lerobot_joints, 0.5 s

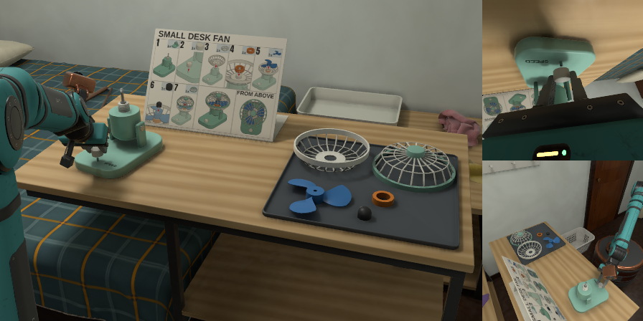R joints -35 7 110 -18 22 24, 713 426 847, 61 28 -74, -42 91 0, 28. Base. Camera -206 -525 1506, 76 43 -49, 48 -88 -2
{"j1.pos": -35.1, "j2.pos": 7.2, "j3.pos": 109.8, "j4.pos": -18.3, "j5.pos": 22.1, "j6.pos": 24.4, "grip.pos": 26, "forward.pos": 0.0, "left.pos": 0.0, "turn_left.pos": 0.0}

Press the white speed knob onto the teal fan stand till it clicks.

{"j1.pos": -35.3, "j2.pos": 8.0, "j3.pos": 110.7, "j4.pos": -20.0, "j5.pos": 20.6, "j6.pos": 26.3, "grip.pos": 0, "forward.pos": -0.2, "left.pos": -0.1, "turn_left.pos": 0.0}
